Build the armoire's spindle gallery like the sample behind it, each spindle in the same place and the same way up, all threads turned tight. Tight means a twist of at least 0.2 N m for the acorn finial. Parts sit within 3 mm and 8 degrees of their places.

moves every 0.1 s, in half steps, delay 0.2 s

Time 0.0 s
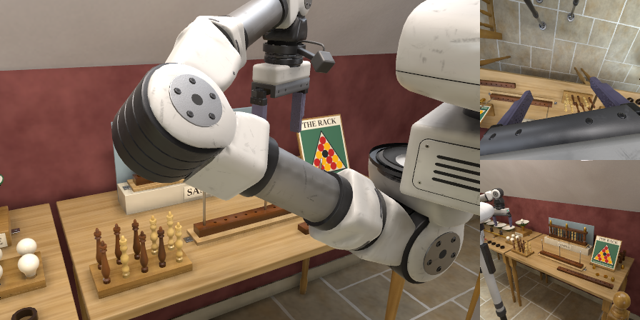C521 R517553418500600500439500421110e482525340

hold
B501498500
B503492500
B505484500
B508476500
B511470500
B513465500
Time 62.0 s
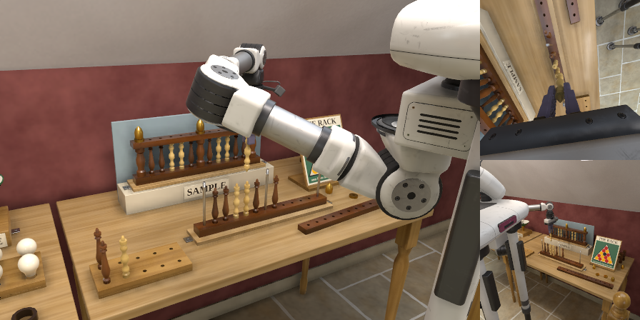C521 R510587516500600500549500413016e488536426

R590514564e521530587
R581544559e517544581
R568568549e517544569
R552588537
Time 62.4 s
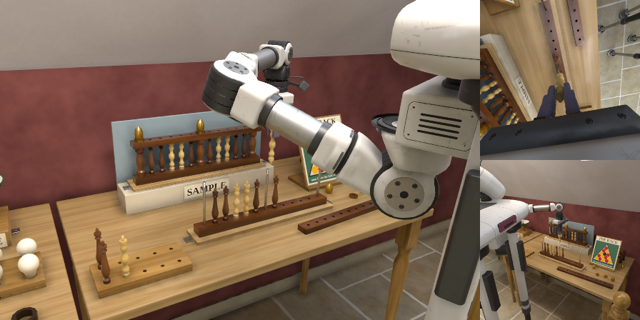C521 R528587529500600501549500413016e493537443

R537600525
R520610513
R509608505
R504586501
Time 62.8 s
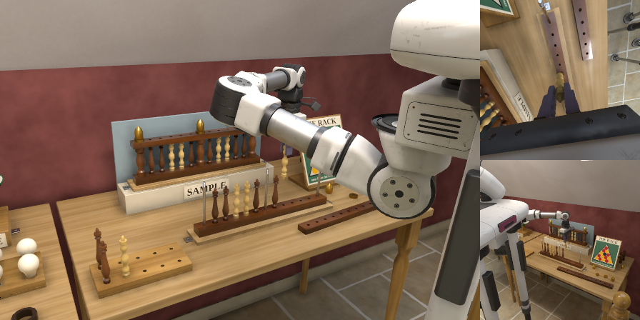C521 R538605536500600500549500413016e496546454

R502560498
R500532498
hold
hold
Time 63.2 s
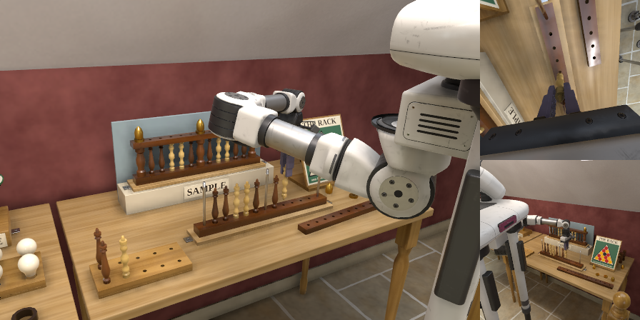C521 R538621536500600501549500413016e495554456

hold
R500508500
R500518502
R500524502
R500522500
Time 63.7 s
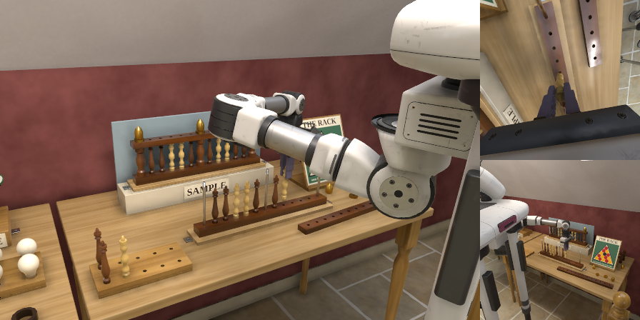C521 R538622536500600501549501413016e495555456

R500520500
R500518500
R500512500
R500506500
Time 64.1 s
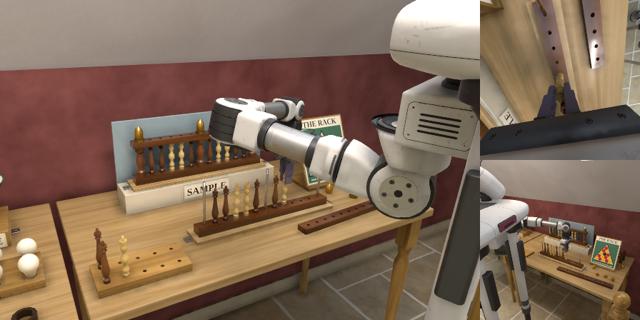C521 R538627536500600501549500413016e495557457

hold
hold
R498504500500500500524
hold
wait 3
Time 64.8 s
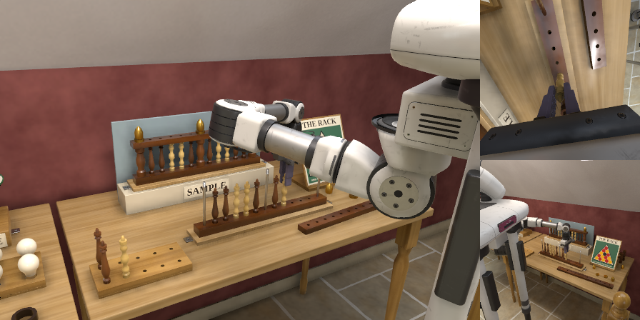C521 R538628536500600501549501413016e495558457

hold
hold
hold
R500488500
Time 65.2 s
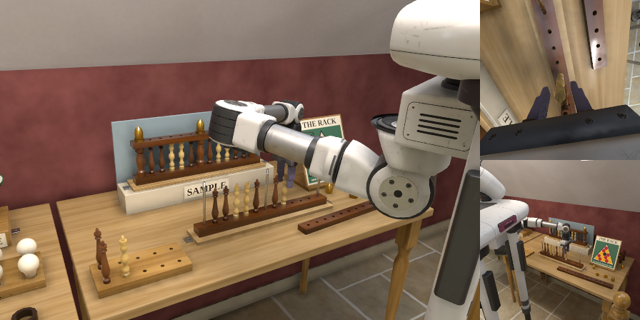C521 R538629536500600501549501413040e495558457

R500470500
R500450500
R500436500
R489428492
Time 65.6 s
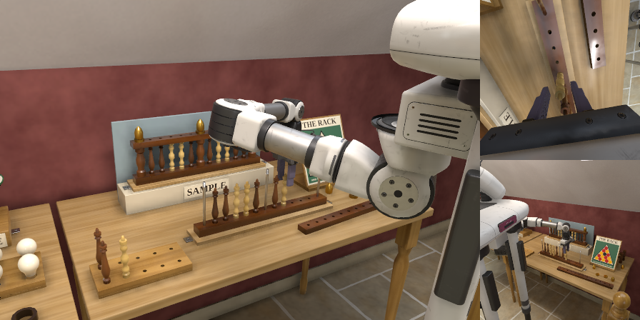C521 R538626536500600501549501413040e495557457

R471422478
R449436455
R430464438
R419492429
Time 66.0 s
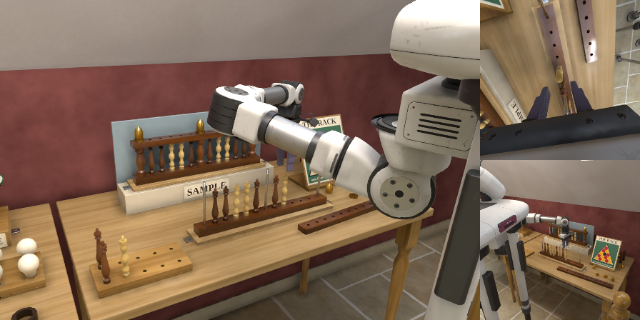C521 R536612534500600501549501413040e494550453

R413506426
R415508424
R413506424
R413506424
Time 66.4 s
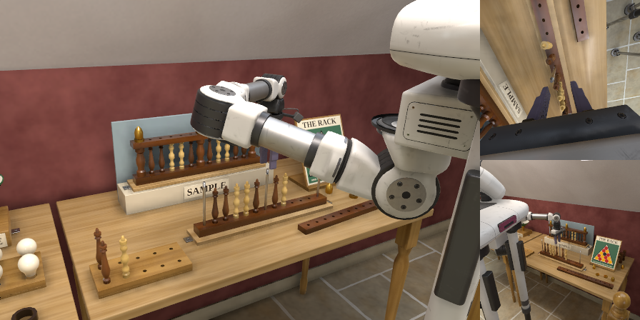C521 R520608521500600501549501413040e487548436

R413508426
R415508426
R415506424
R415506424
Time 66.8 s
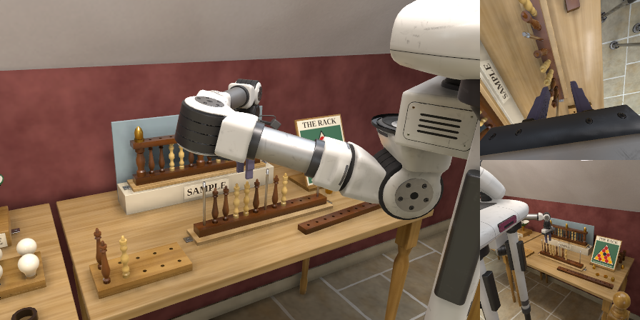C521 R503610506500600501549501413040e483549417

R413508424
R413508426
R413508426
R415506426
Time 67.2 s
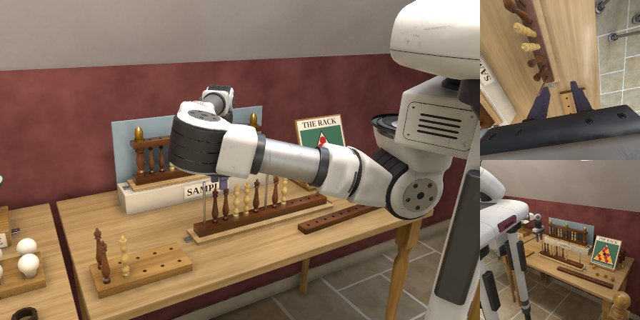C521 R485611491500600501549501413040e483551400

R415506424e510520441
R415506424e511518445
R413508424
R413508426
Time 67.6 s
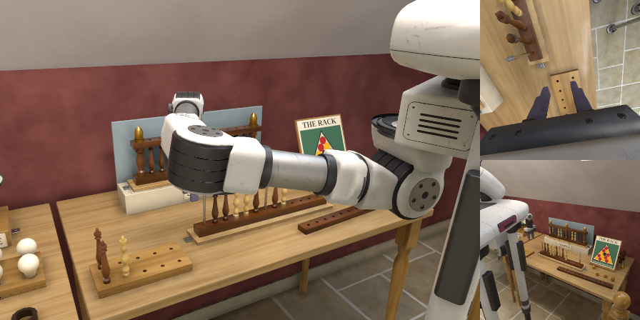C521 R468612476500600501549501413040e484553386

R413508426
R415510426
R417512426
R430516436
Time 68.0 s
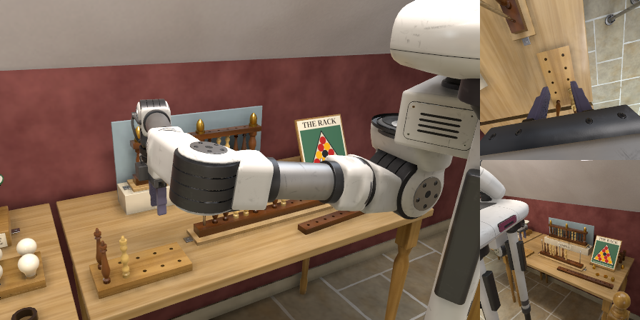C521 R450614461500600501549501413040e487556378

R449524457
R473524476
R489514490
hold
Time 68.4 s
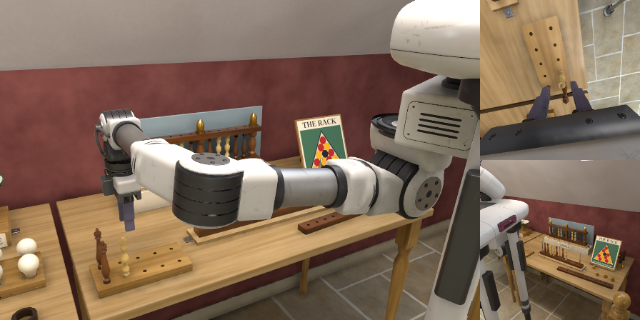C521 R436617448500600501549501413040e488559374

hold
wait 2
R500500502
hold
hold
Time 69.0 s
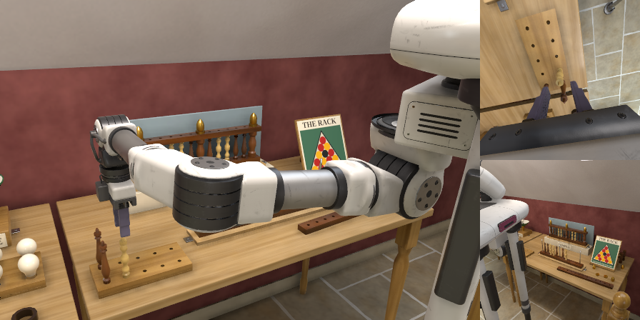C521 R434619447500600501549501413040e488559373

R502500500
hold
hold
R500514500
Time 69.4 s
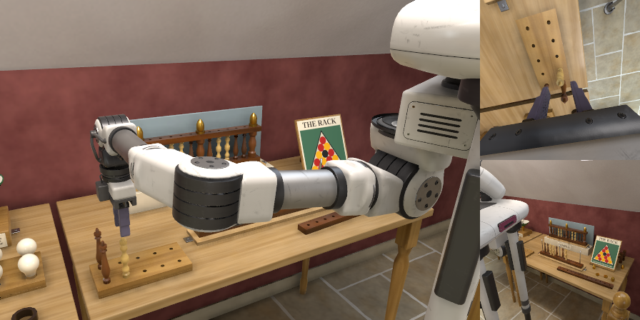C521 R434619447500600501549501413040e488559374

R500530500
R500548500
R498552500
R498550500
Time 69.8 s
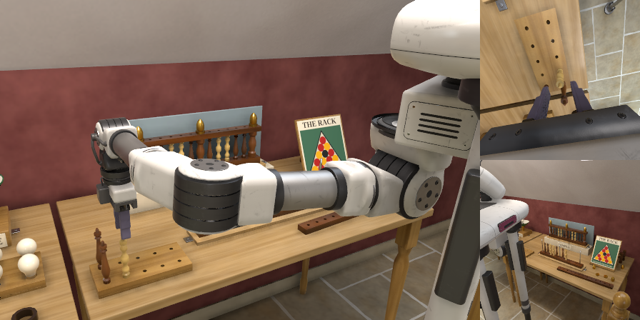C521 R434621447500600501549501413040e488561374

R500540498
R500524500
hold
hold
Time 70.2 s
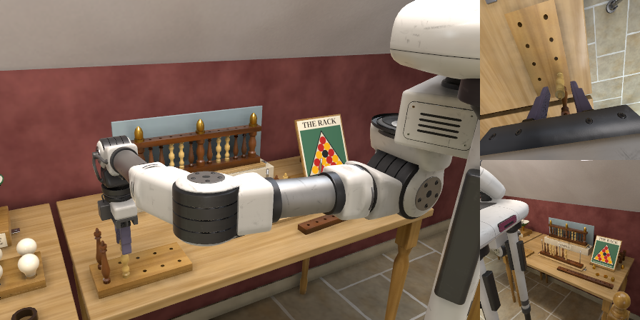C521 R434631447500600501549501413040e487565374

R500498500500500500460
hold
hold
hold
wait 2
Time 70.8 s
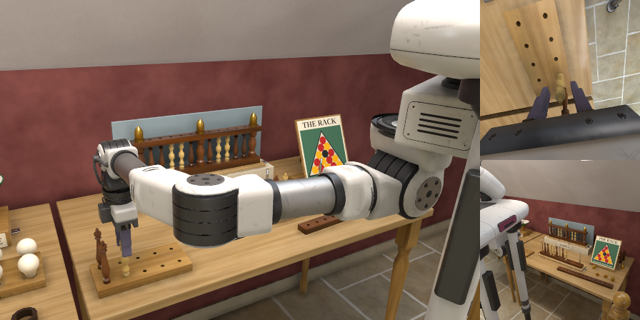C521 R434632447500600501549501413040e487566374

hold
hold
R500498500
R500480500
R502458500
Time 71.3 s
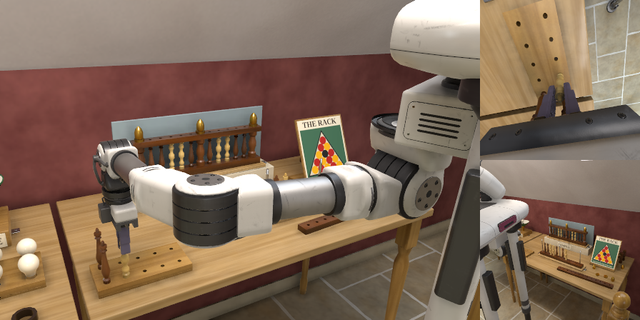C521 R434632447500600501549501413016e487566374

R505428505
R514410514
R538414533
R562434553
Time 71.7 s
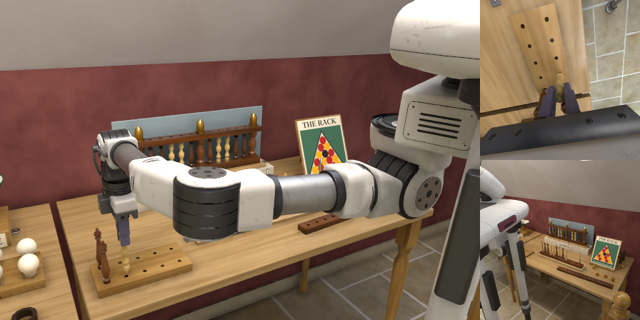C521 R435624448499600501549501413016e488562374

R578458567
R583470572
R585478574
R585478572
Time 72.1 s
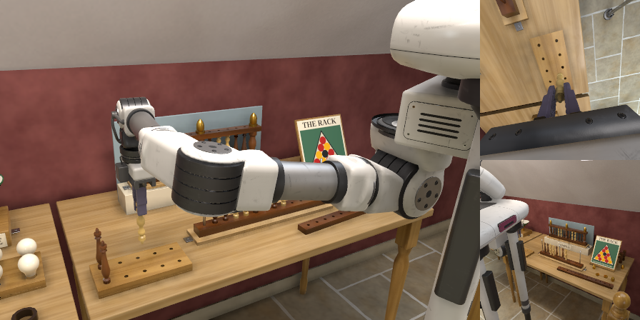C521 R445610457499600501549501413016e488554376

R587478574
R587476574
R585478574
R585478572
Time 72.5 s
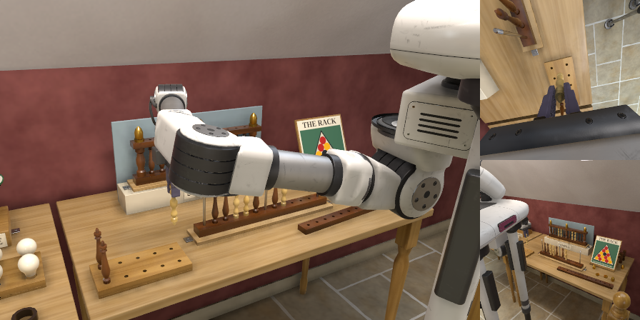C521 R463606471499600501549501413016e486550383

R585478572
R585478574
R585478574
R585478574
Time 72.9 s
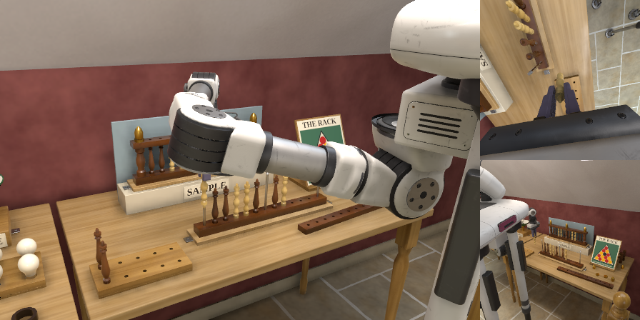C521 R481601486500600500549501413016e484546395

R585478574
R587478574
R585478574
R585478572
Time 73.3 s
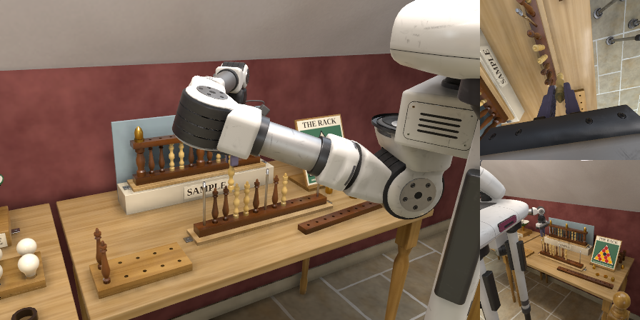C521 R498597501500600500549500413016e484542411

R585478572
R585478574
R585478574
R587480574
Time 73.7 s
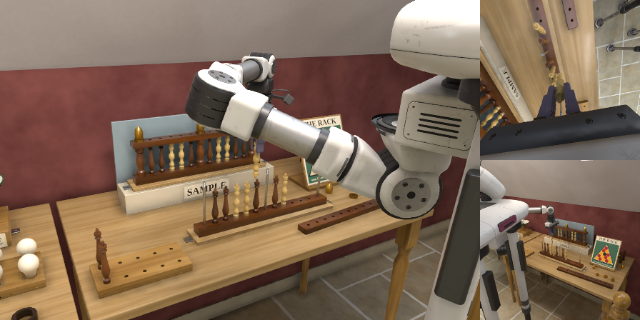C521 R516592515500600500549500413016e488538429

R587480574
R583486572
R572518562
R558554550
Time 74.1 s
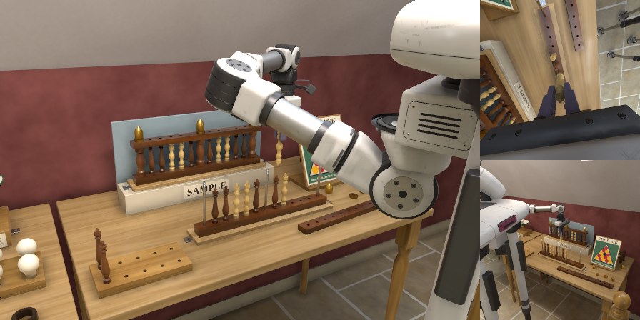C521 R533588530500600500549500413016e496536447

R535590529
R515606510
R502614498
R500608498
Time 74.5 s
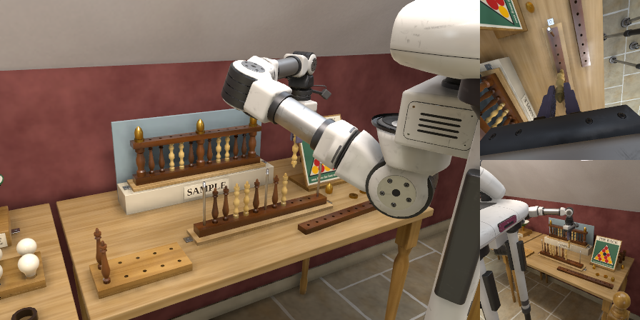C521 R546597540500600500549500413016e502540460

R500588500
R500562500
R500532498
hold
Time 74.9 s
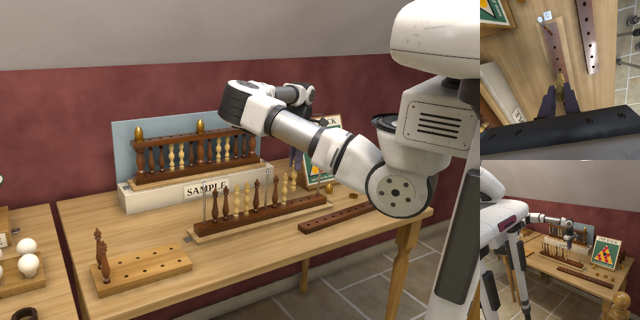C521 R546618540500600501549500413016e500550462

R500500500
hold
hold
R500510502
R502518502
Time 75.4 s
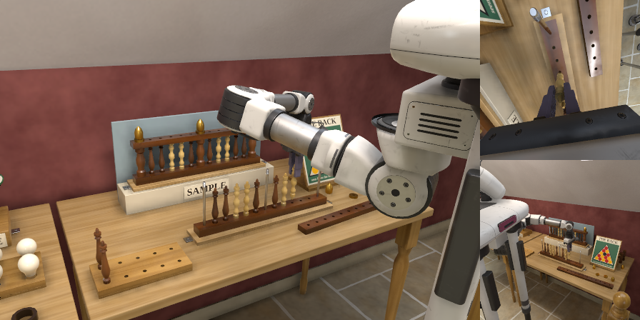C521 R546622540500600501549501413016e500552462

R502522502
R502520500
R500520500
R500520500
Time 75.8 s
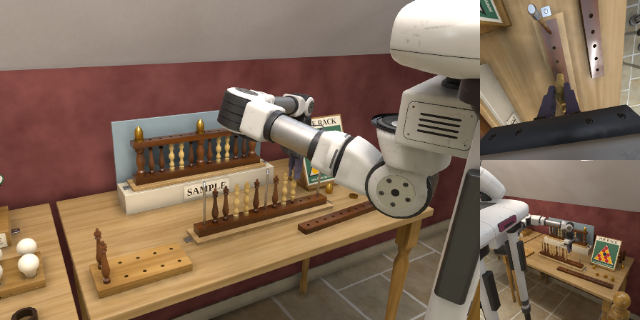C521 R546625541500600501549501413016e500553463

R500514500
hold
hold
R500488500
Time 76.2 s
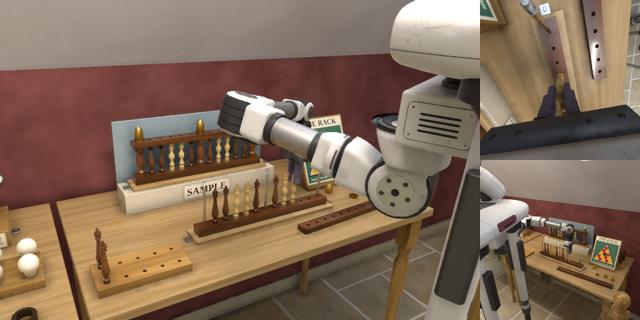C521 R546628541500600501549500413016e500555464

R500476500
R500466500
R500468500
R500478500
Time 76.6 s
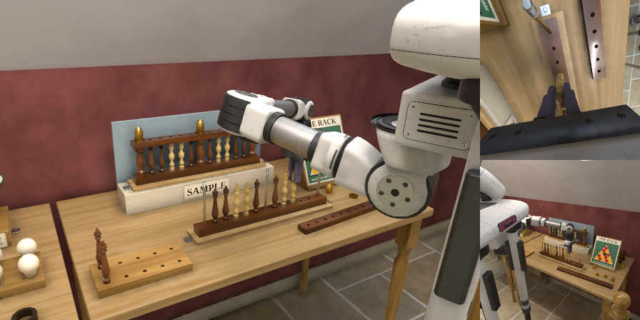C521 R546626541500600501549501413016e500554463

hold
hold
hold
R500510500
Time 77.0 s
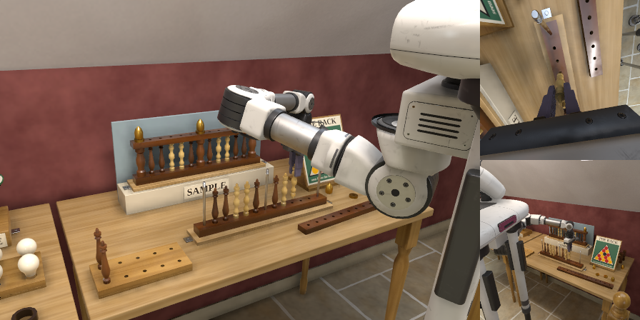C521 R546622541500600501549501413016e500552463

R498520500
R500524500
R500522500
R502522498
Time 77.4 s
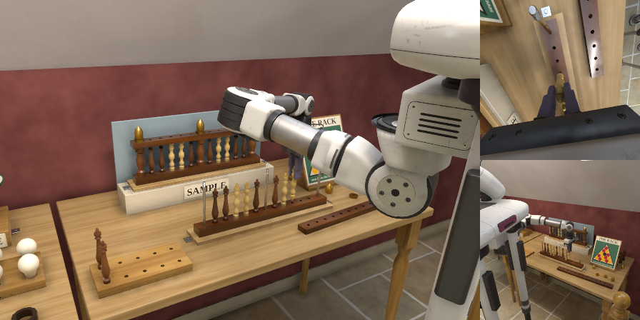C521 R546624541500600501549501413016e500553463

R500520498
R500514500
hold
hold
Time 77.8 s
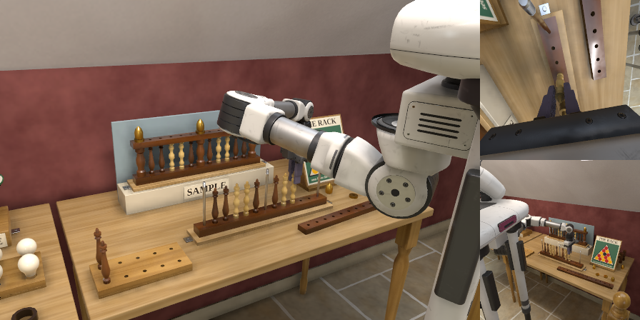C521 R546628540500600501549501413016e500555463

R500502500500500500524
hold
hold
hold
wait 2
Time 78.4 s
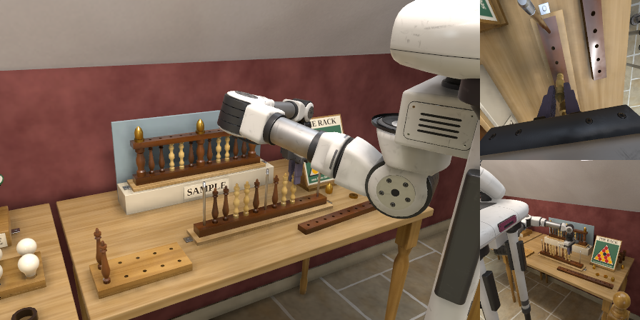C521 R546629540500600501549501413023e500555464

hold
hold
R498488500
R498470502
R498448500
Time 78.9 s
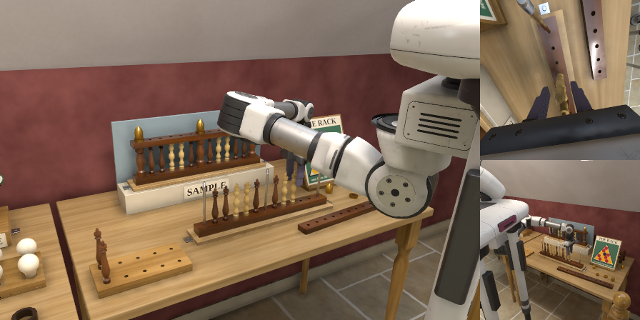C521 R546629540500600501549500413040e500555463

R498434500
R481428487
R454432470
R426444450
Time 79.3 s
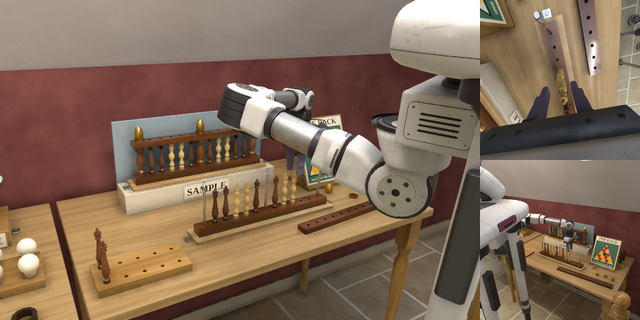C521 R545618540500600501549501413040e500551462

R411462440
R404480435
R402490434
R402496434
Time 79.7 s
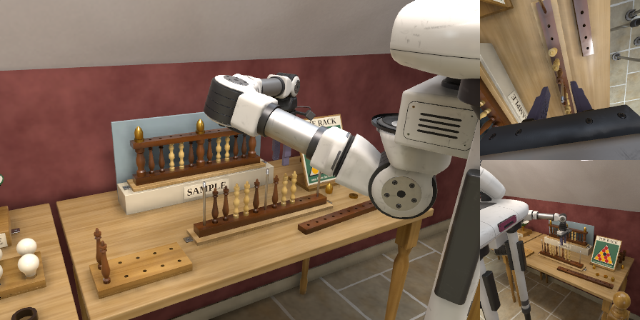C521 R530608530500600501549501413040e494544450

R402498432
R402500432
R402502432
R402502434
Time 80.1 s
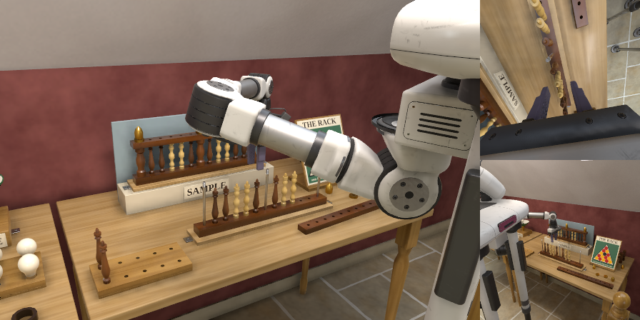C521 R510607517500600501549501413040e487544432

R402502434
R402500434
R402502432
R402502432
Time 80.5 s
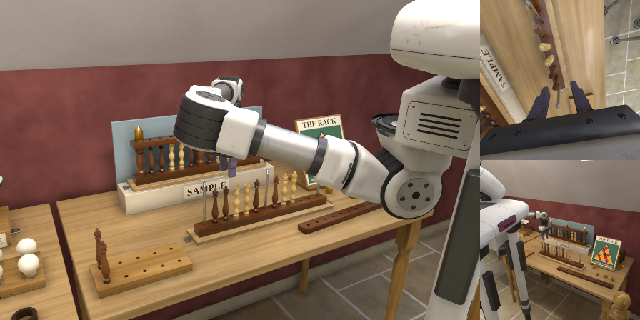C521 R491607504500600501549501413040e484545415

R402502432
R402502434
R402502434
R402502434
